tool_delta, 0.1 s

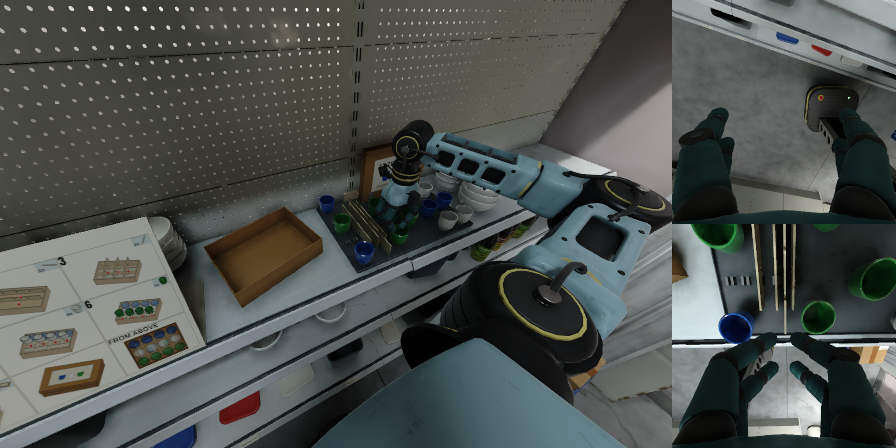R 154 406 438, 1 100 1, 90 -1 43, 12, tips 19 -14 131, 19 14 131, -19 14 131, -19 -14 131. L -521 416 -162, 0 100 0, 74 0 67, 112, tips 19 66 131, 19 -66 131, -19 -66 131, -19 66 131. Base. Head -42 43. Camera 540, 0 69 73, 100 0 0

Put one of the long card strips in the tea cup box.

R479499534501499500501t500500500i500500499m500500500r500500500 L500500500 B500500500
